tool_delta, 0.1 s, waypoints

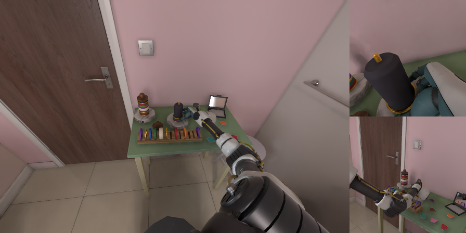R 59 589 687, -81 58 12, 14 -2 99, 50, tips 15 3 125, 15 91 126, 6 44 64, -10 41 57, -22 41 51. Head -41 38. Camera 650, 3 66 75, 100 -4 0

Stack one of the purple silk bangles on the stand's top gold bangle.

R502500493500500500507t500495500i500505500m500499507r500499506l500499504 E502499
